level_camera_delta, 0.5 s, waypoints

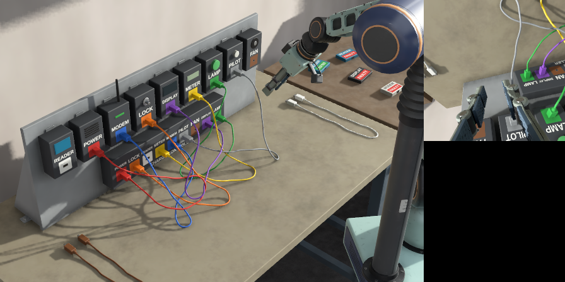R 177 1019 1703, -42 83 37, -65 1 -76, 32. Base. Camera 1209, 0 58 81, 100 0 0

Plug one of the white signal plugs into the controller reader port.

R655552622501497500500 B500500500
